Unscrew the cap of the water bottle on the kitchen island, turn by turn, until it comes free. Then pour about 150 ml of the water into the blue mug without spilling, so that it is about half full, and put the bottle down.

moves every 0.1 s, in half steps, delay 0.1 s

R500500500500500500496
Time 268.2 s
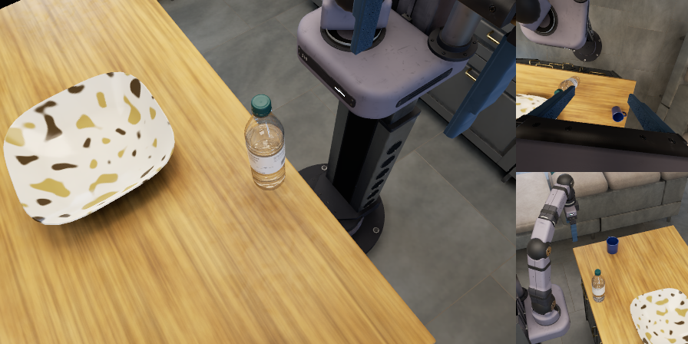C561 R531579317500600499554499416128e535538388

R494504504500510500500
R485510511500528500492
R473516517500550500500
R461522524500570500491
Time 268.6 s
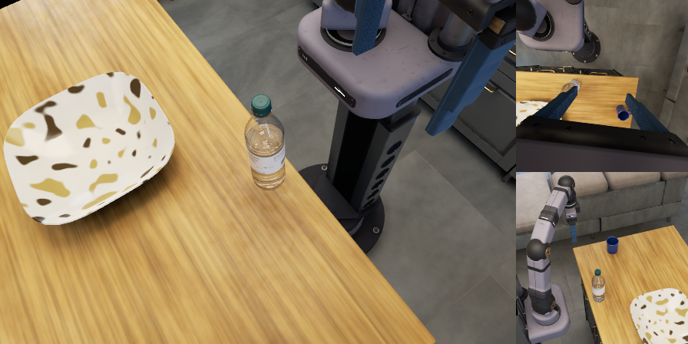C561 R528582319500600499536499407116e535537391

R456526530500580500500
R454526531500582500492
R456526530500582500500
R455526528500582502492
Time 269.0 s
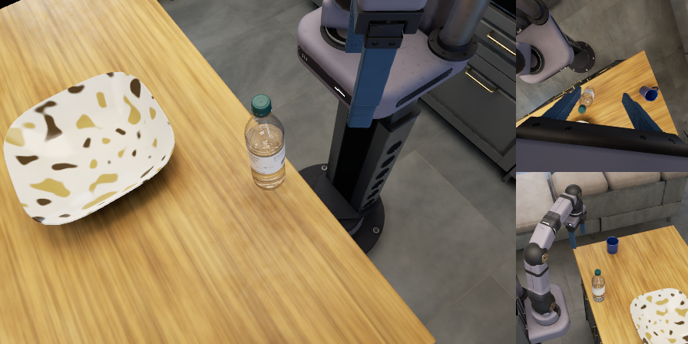C561 R518587325501600499476499403099e534536398

R455526528502582502500
R456526530502582500492
R456528530500582500500
R454528531500584502491
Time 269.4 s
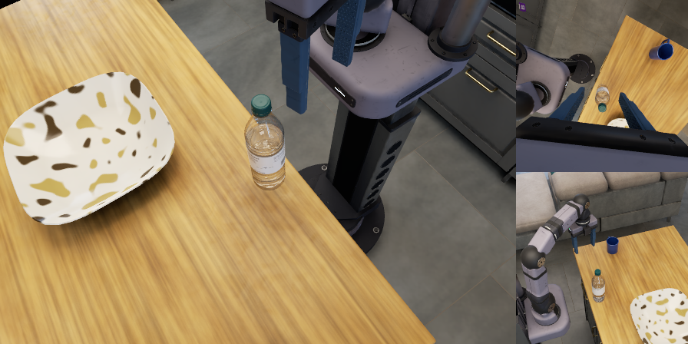C561 R508593332501600499423501436083e535536402

R453526529500582502500
R455526528500582502492
R455526528502582502500
R456526530502582502496
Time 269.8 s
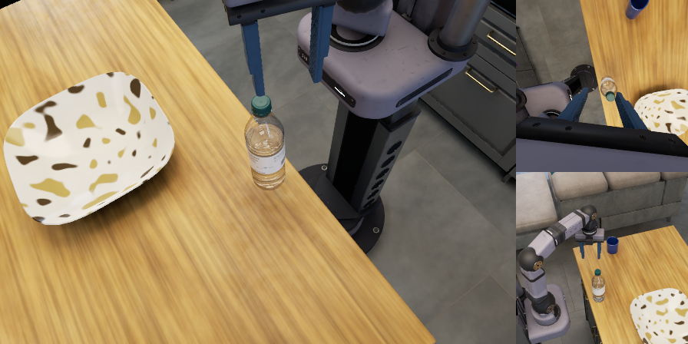C561 R498599338501600500400500493066e536535404

R461524526500572502500
R471516518500554502500
R483510511500532502500
R492506504500514500500
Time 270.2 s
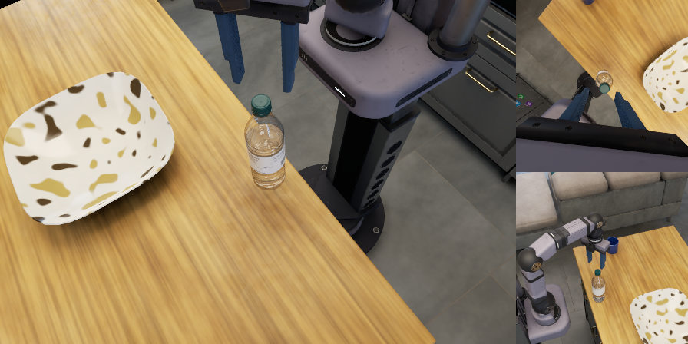C561 R491603342500600500406500534062e536535405

hold
hold
R500502500500500502497
R498518502
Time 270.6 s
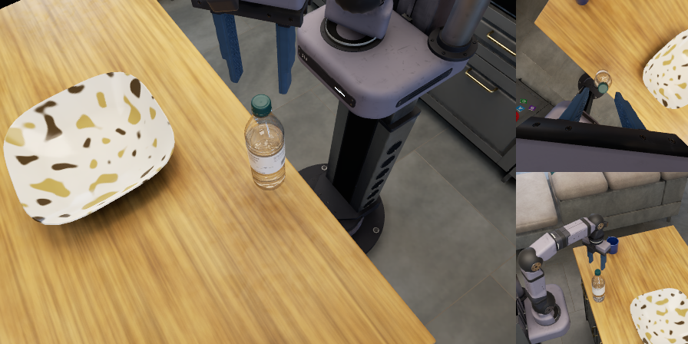C561 R491603343500600500407500536059e536535405

R498538502502500500495
R496550500
R496554500
R498544500
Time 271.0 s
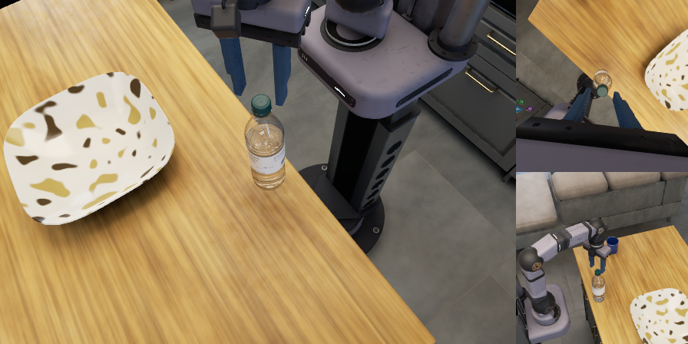C561 R490613343500600501407500536054e535535404

R500532500
R500518500
R500506500500500502497
R500500500
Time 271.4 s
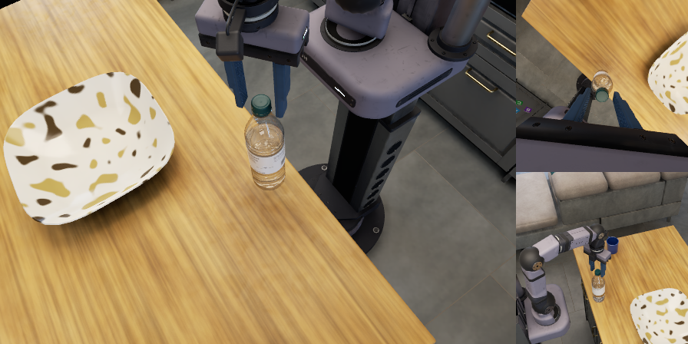C561 R490618343500600501407499536053e535536404

hold
hold
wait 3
R500500500500500500460
R500500500500500500460
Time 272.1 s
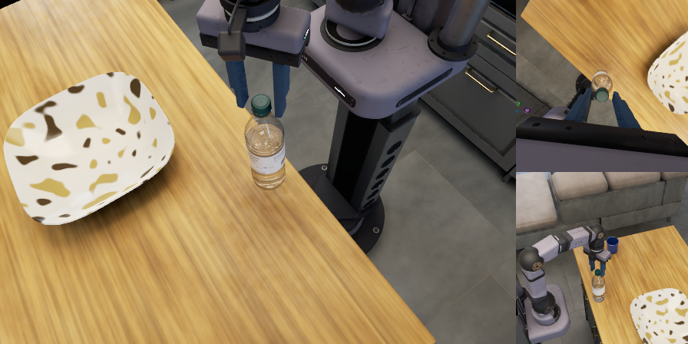C561 R490618343499600501407499536051e535535404

R500500500500500500460
R500500500500500500490
R500504500500500500490
R500510500500500500490
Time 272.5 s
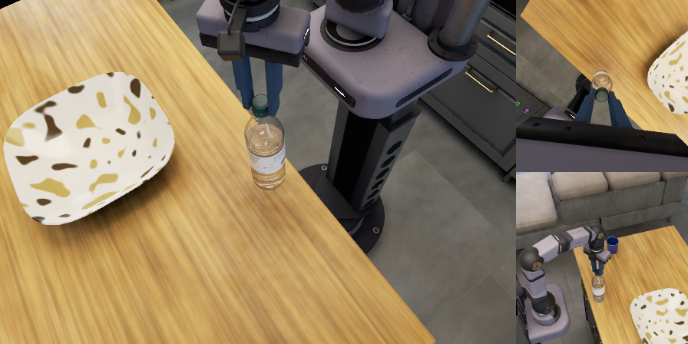C561 R490618343499600501407499536031e535535404

R500516500
R500522500
R500526500
hold
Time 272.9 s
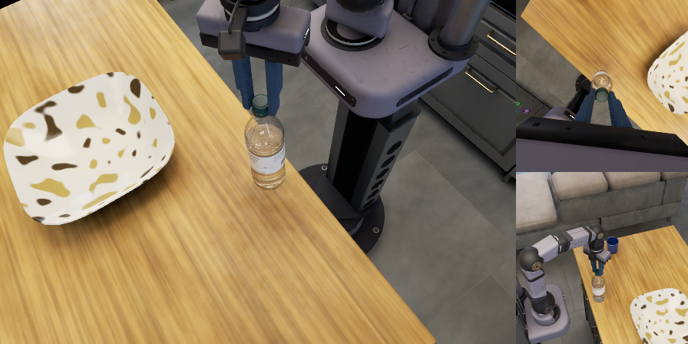C561 R490618343499600500407499536031e535535404

hold
R500530500
R500534500
R500536500502496498500
R500538500502490498500
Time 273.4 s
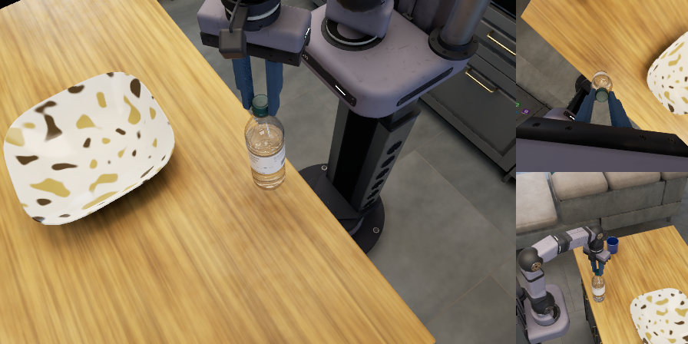C561 R490618343499600499406499535031e535535404

R500538500502478498500
R502538500504468498500
R502536500504460498500
R500536500504452498500
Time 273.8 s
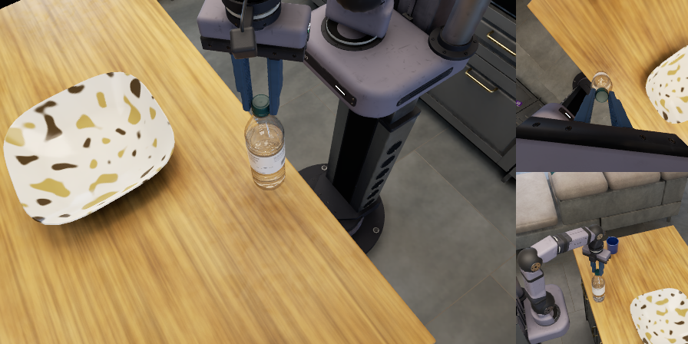C561 R490618343498600499401498516031e535535404

R500536502504442496500
R502536500506434496500
R502536500506430498500
R500536502504430498500
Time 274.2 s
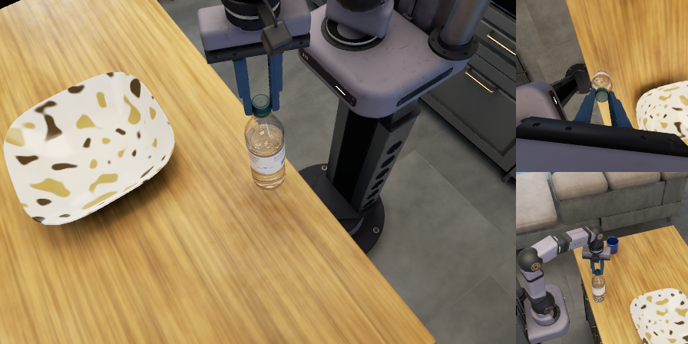C561 R490618343498600499404498471031e535535404

R500536502504454498500
hold
hold
R500536500504492498500
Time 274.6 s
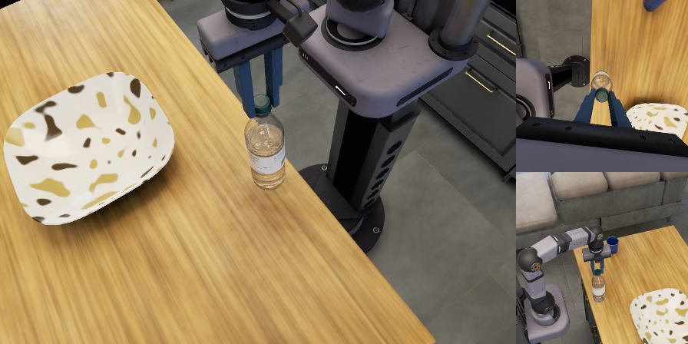C561 R490618343499600498412498453030e535535404

R502528500506464498500
R502520500506434498500
R500516502504420498500
R500514502504416498500
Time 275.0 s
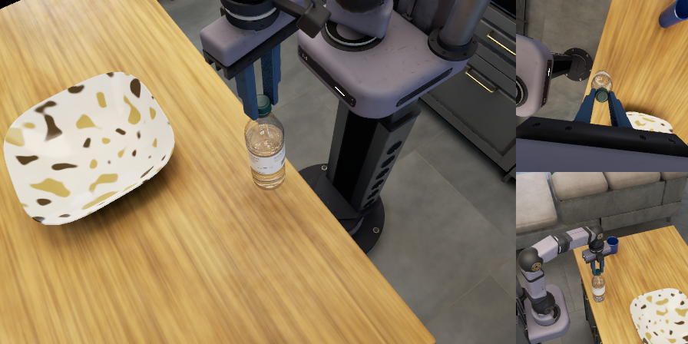C561 R490618343499600499437499422030e535536405

R502514502504416498500
R500512500504414498500
R500512502504414498500
R500512502504416500500
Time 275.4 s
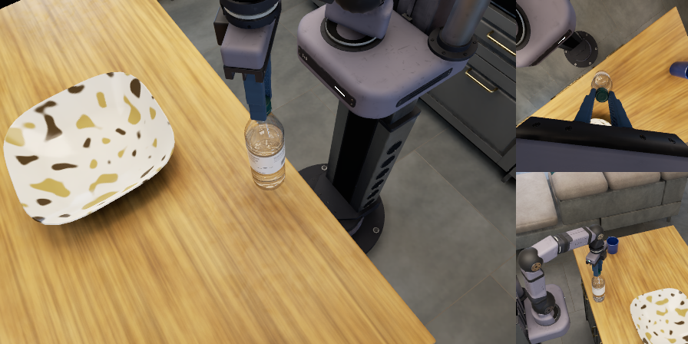C561 R490618343499600499495499400030e535536404

R502514502504416500500
R500514502504414500500
R500512502506414500500
R500512502506416500500
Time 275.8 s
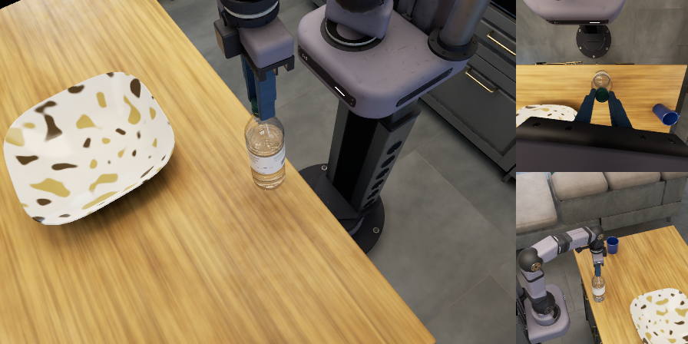C561 R490618343500600499555499416030e535535404

R500514502504416500500
R500514502504414500500
R500514502504414500500
R500512500504416500500
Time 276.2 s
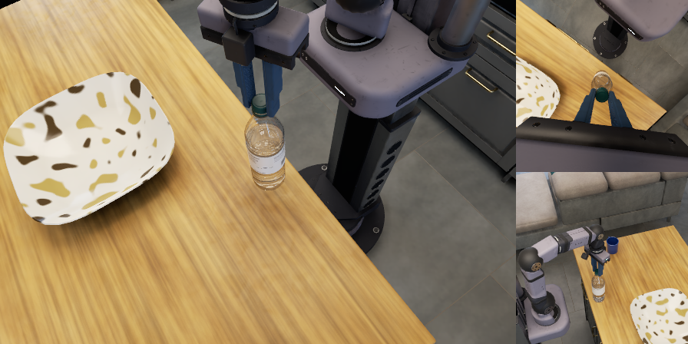C561 R490617343500600499593500465030e535535404

R500514502504416500500
R500514502504414500500
R500512502502414500500
R500512500502416500500
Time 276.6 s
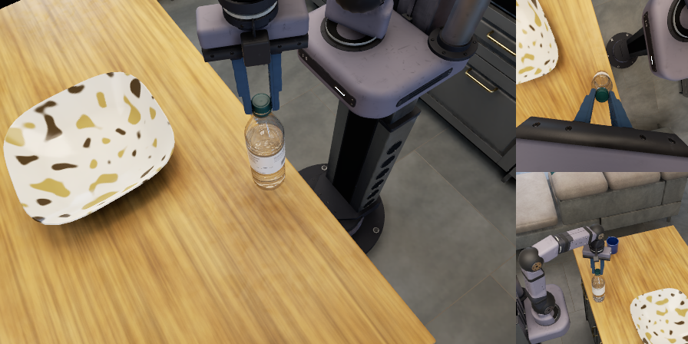C561 R490617343500600499597500526030e535535404

R500514500502416502500
R500512500502416500500
R500512500502414500500
R500512500502414500500
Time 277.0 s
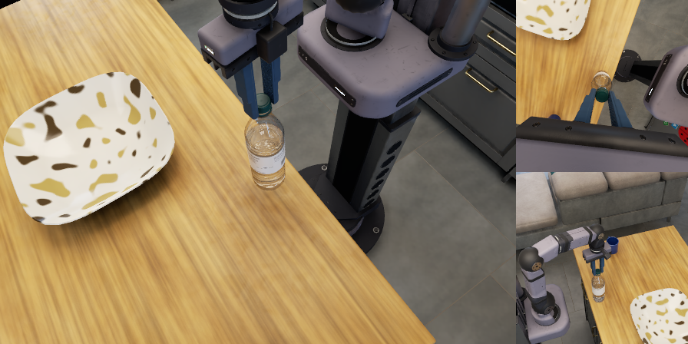C561 R490617343500600500563500578030e535536404

R500512500502416500500
R500514500502416500500
R500512500502414500500
R502512502502416500500
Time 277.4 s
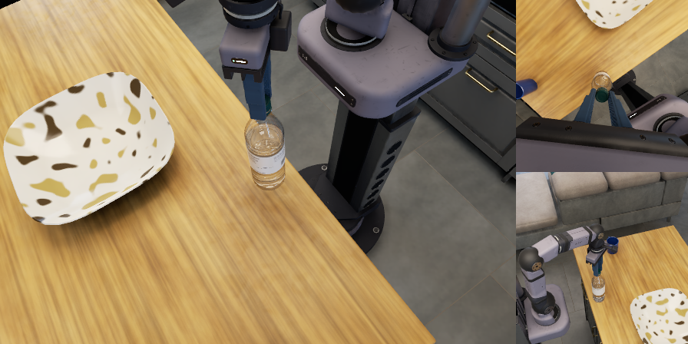C561 R490617343499600500506500600030e535535404

R502512502502422498500
R502512502502432498500
R500512502502456500500
hold
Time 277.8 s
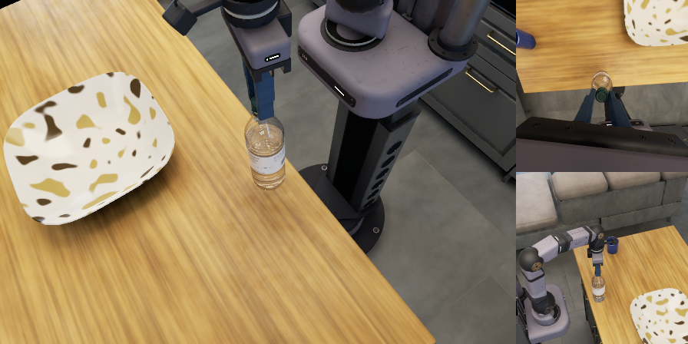C561 R490617343499600499460500592030e535535404

hold
R502506502
R502500502
R500494500
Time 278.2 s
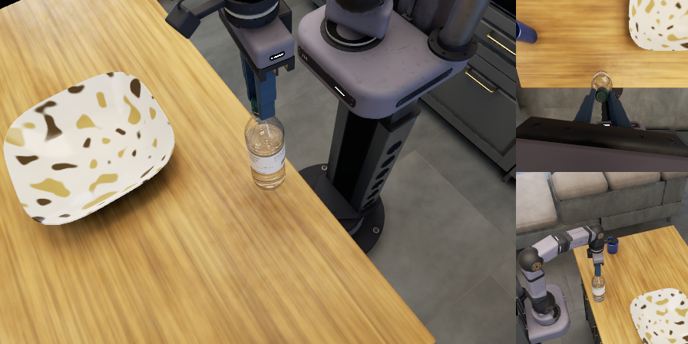C561 R490617343499600500459500591030e535536404

R500486500
hold
R500496500
hold
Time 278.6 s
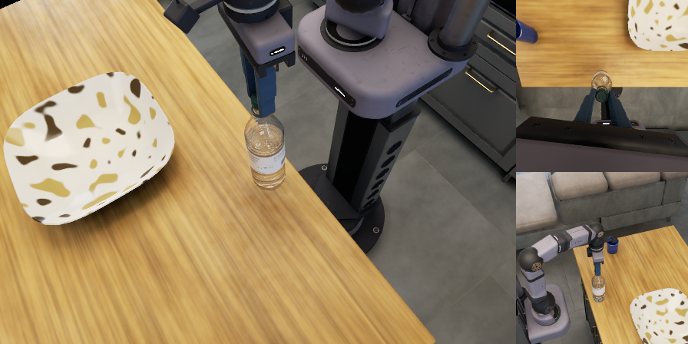C561 R491615343499600500459499591030e535536404

hold
R500488500
R504478492
R518480459500506500500
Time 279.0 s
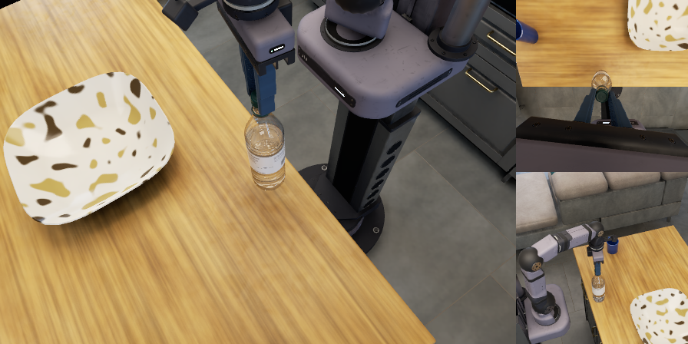C561 R491613342499600500459500591030e535535404

R532490422500514498500
R539496402500516498500
R541504400500516498500
R539522406498516500500
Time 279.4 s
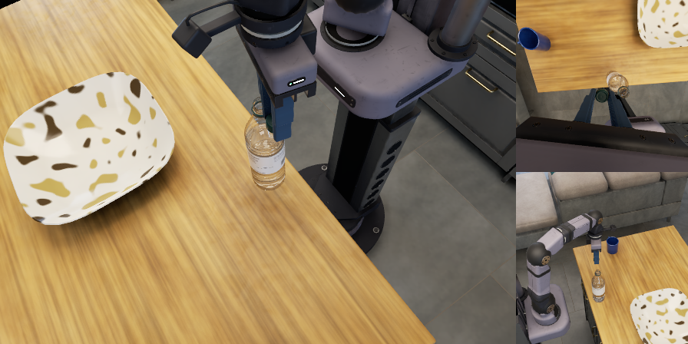C561 R499612324500600501469499595030e530537392

R534544416498516500500
R523572439498514500500
R514596463498514500500
R509606479496512500500
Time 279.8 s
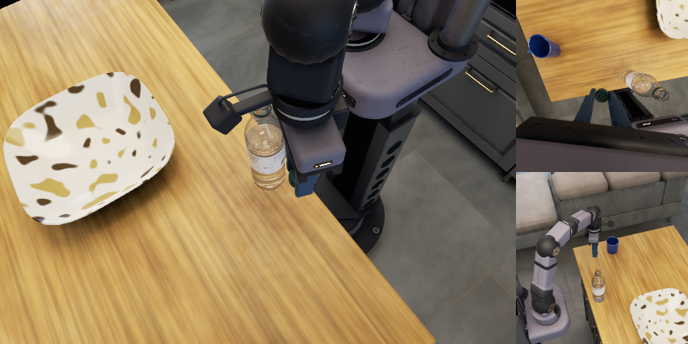C561 R505626310500600501480499598030e528540380

R507608484498510500500
R507608482498510500500
R507606482498510500500
R505602488498508500500
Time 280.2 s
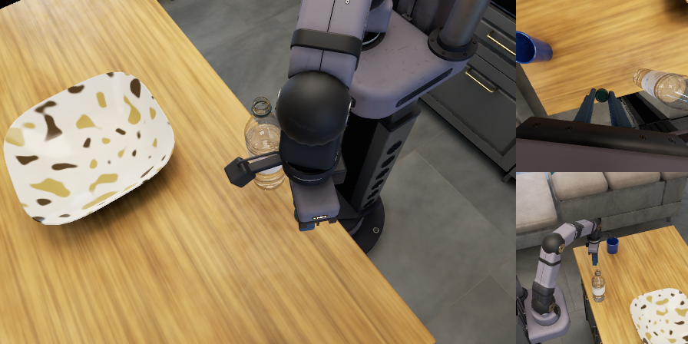C561 R506649306500600501487499599030e526545372

R504596492498506500500
R502592496498504500500
R500586498500504500500
R500566500
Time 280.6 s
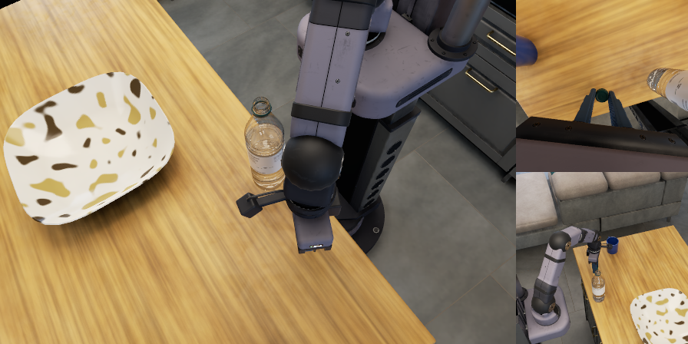C561 R507670305500600501491499600030e523551362

R500544500
R500520500
hold
hold
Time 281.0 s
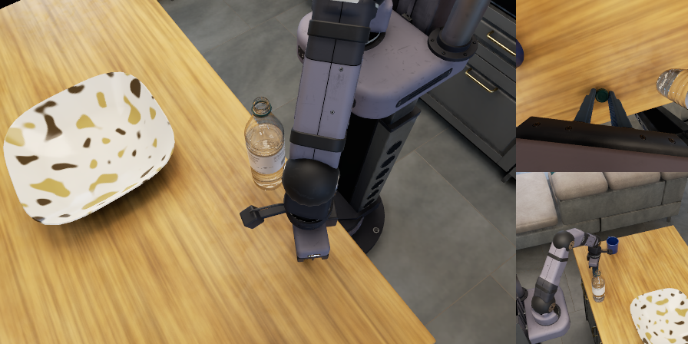C561 R507676305500600500492500600030e523553359

R500500500
R500504500
R500510500
R500512500
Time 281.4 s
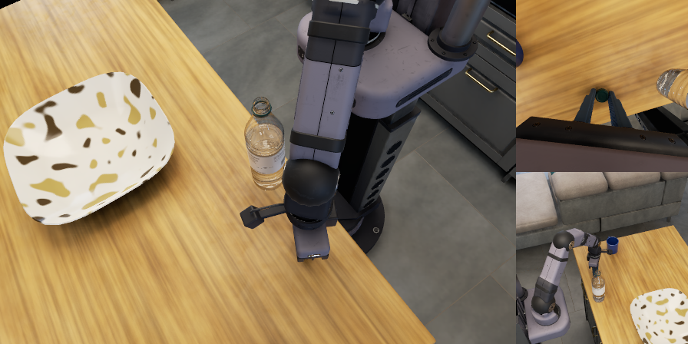C561 R507677305500600500492500600030e522554359

R500512500
R500500500
hold
hold
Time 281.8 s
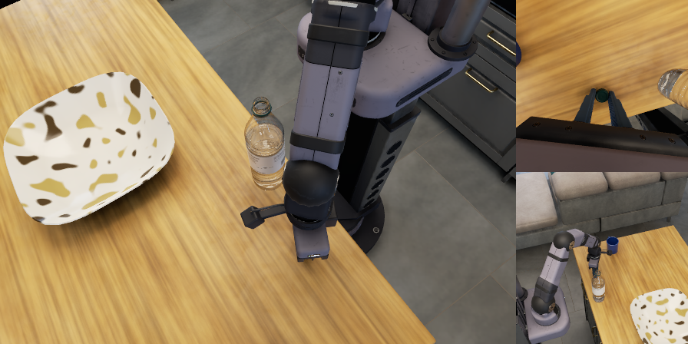C561 R507677305500600500492500600030e522554359

hold
hold
hold
R500500500500500500520
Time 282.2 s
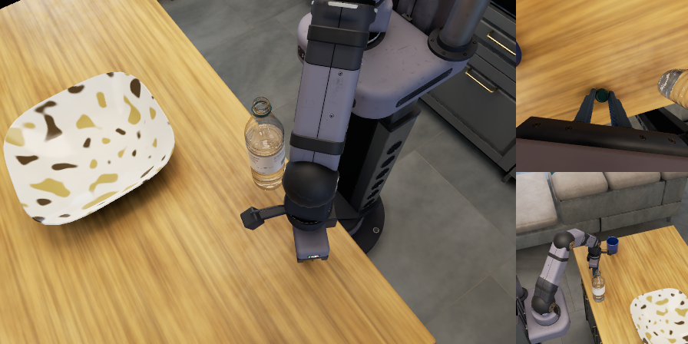C561 R507677305500600500492500600030e522554359

hold
hold
hold
R500500500500500500507
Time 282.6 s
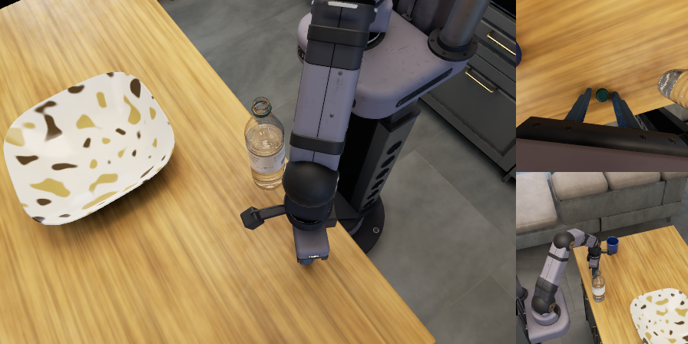C561 R507677305500600500492500600050e522554359

R500490500
R500474500500500500508
R499458510501504512500
R495448526505508528508
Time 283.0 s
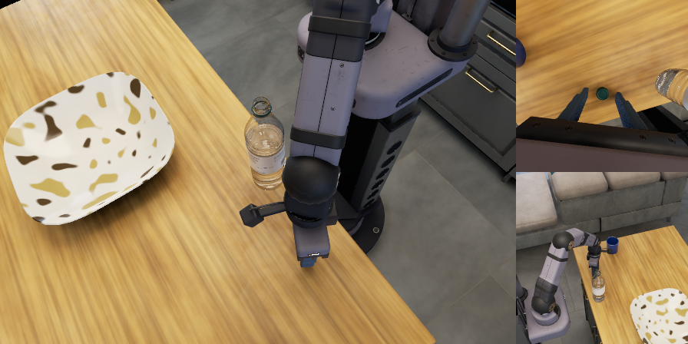C561 R506672306497600500493499600065e524551362

R494452538508512544500
R490464543509516552508
R488470545507516556500
R488470547507516558508
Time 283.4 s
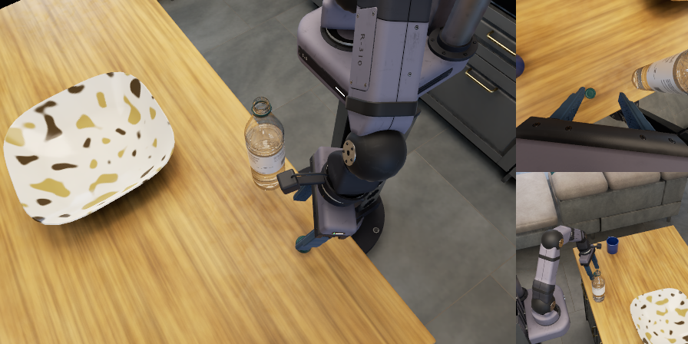C561 R505664315463593508504493600081e534547367

R490468547509516558500
R492466546509518558509
R494466546507518558500
R497466548507516558508
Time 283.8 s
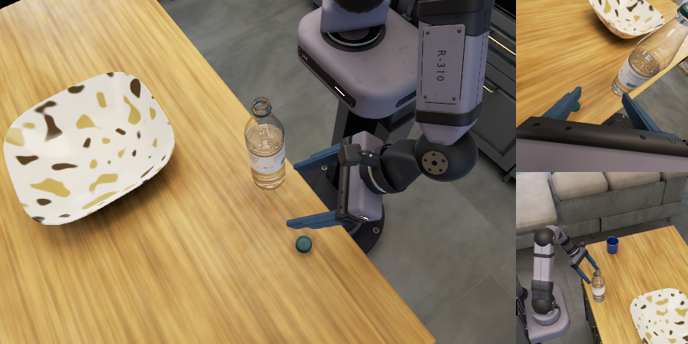C561 R503656325430569519520493598098e544550362

R499464550509516558500
R501464548509518556503
R502470540509514548500
R502476532506510536500
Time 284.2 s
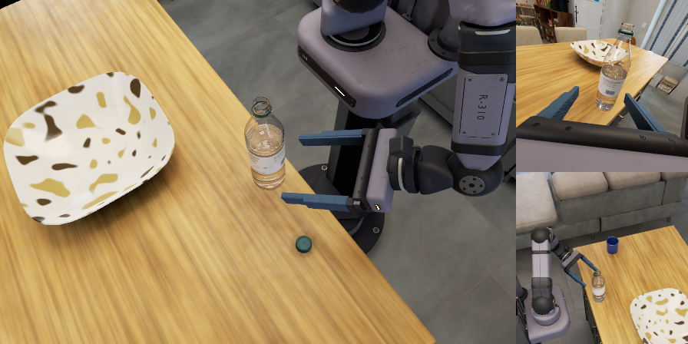C561 R503649335412535531533498594109e553560353

R501486520503508520500
R501496510502504508500
hold
hold
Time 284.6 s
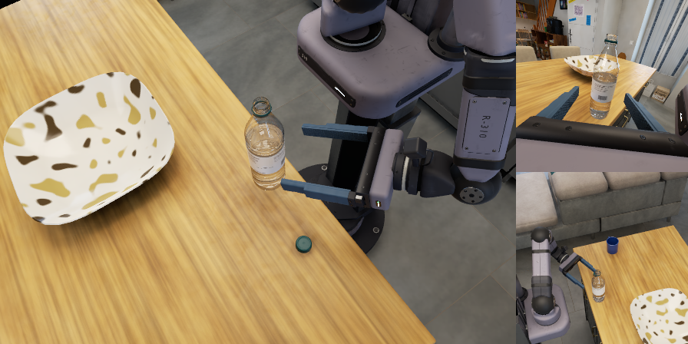C561 R503647338410526535536500593109e555563351

R486504507500500500497
R471508512
R453512519500500500495
R441516525500500500490
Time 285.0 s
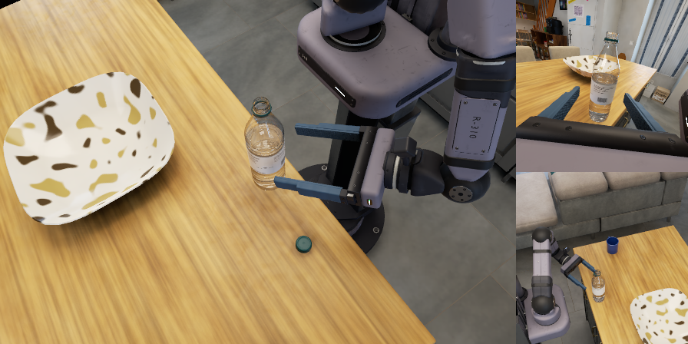C561 R497649340410526535536500593101e552563350

R435518528
R439518527
R453514521
R469508514
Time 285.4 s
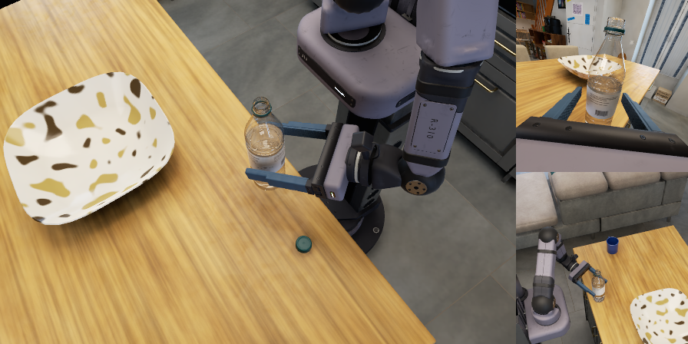C561 R485652346410526535536500593096e545563349

R486504507
R496502502500500500497
hold
R500500500500500500460
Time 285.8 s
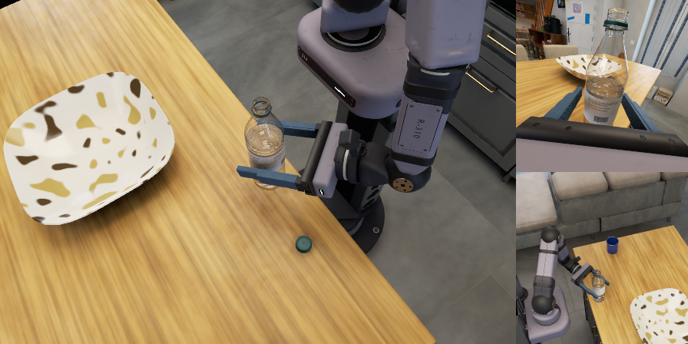C561 R483653347410526535536500593093e544563348

R500500500500500500460
R500500498500500500460
R500500498500500500490
R500500500500500500490
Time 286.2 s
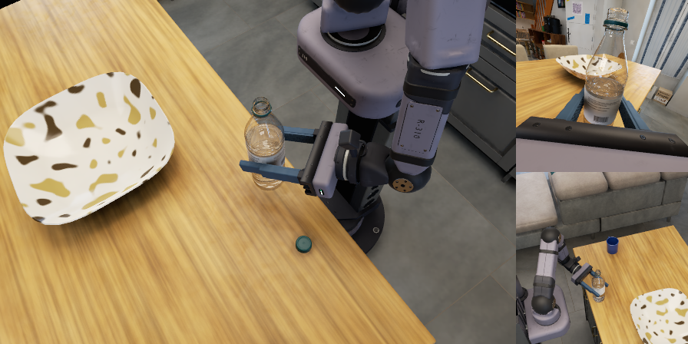C561 R483653347410526535536500593069e544563348

R500500500500500500490
hold
hold
hold
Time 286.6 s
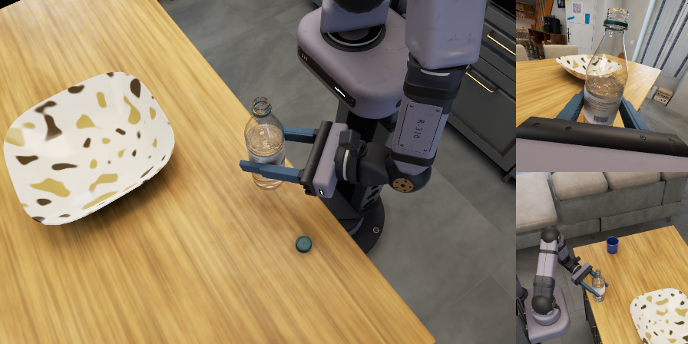C561 R483653347410526535536500593069e544563348

hold
R500482500
R502468496502498498500
R503464480510492493500
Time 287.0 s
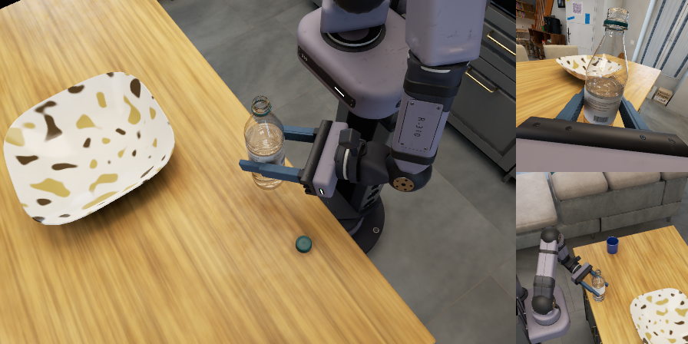C561 R483650346410526535536499593069e543560351

R506472462519486489500
R507488448525482487500
R509504445527482485500
R507510448527480485500
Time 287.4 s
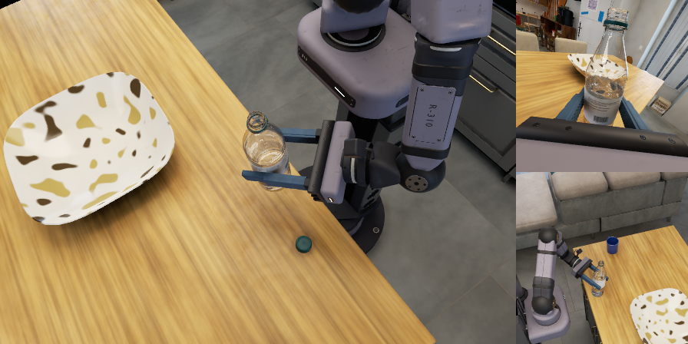C561 R484648337409530529523479595069e544559352

R507510448525480485500
R509510447525480483500
R509512445527480483500
R509512445527480483500
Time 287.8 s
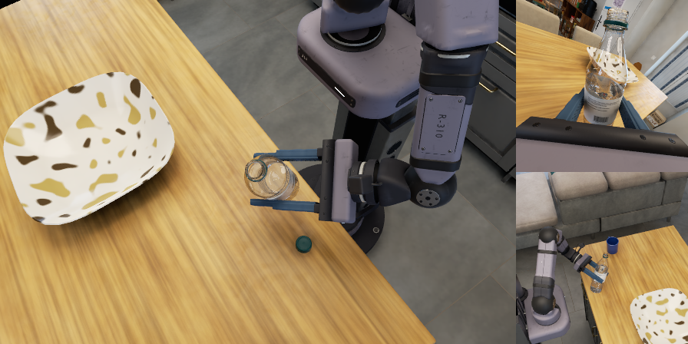C561 R486651325409536522505459591069e544561350

R507510448525480485500
R507510450525480483500
R509510449527480483500
R509510447527480483500
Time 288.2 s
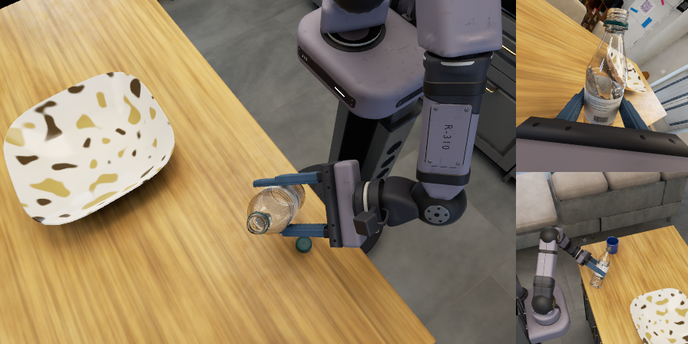C561 R488654314412544517486442580069e544562349

R509512447527480485500
R509512449527480485500
R511510449525480483500
R511510449525480483500
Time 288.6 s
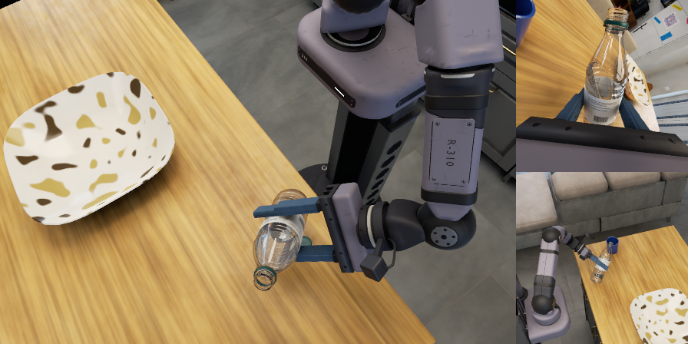C561 R490657302415551513468430564069e544566346

R509510449527480483500
R509510449527480483500
R510510453525482485500
R508508464519486489500
